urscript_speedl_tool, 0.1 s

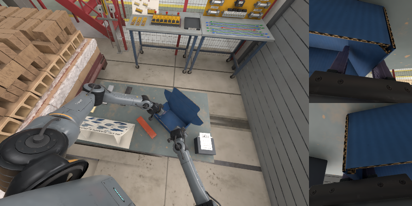R 222 865 209, 40 86 32, -67 3 75, 13. L 65 844 384, 37 87 33, -66 -1 75, 51. Base. Head 41 62. Camera 893, 0 88 47, 100 0 0

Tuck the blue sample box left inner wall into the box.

speedl(in_tool([0.000, 0.000, 0.000, 0.00, 0.00, 0.00]), a=5) # right
rq_move(255) # right
speedl(in_tool([0.000, 0.000, 0.000, 0.00, 0.00, 0.00]), a=5) # left
rq_move(120) # left
set_base([0.000, 0.000, 0.00])
set_head([0.00, 0.00])
